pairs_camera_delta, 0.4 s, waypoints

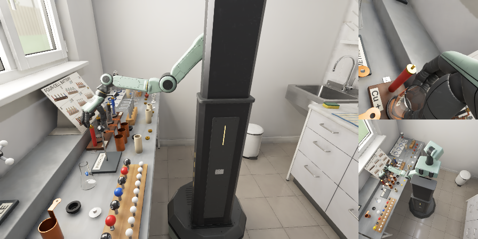R -479 28 1087, 1 90 44, -72 31 -62, 50, tips 20 19 149, 31 88 150, 8 88 150, -13 51 68. Base. Camera 627, 1 -90 -44

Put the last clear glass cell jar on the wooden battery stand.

position x=-1 y=+1 z=+2 rotation rx=+0.1 ry=-0.5 rz=+0.5 grip=-15 thumb thumb_x=+1 thumb_y=+25 thumb_z=-5 index index_x=-2 index_y=-13 index_z=-2 middle middle_x=+0 middle_y=-13 middle_z=-3 ring ring_x=+0 ring_y=-1 ring_z=+0 | base forward=+0 left=+0 turn_left=+0.0
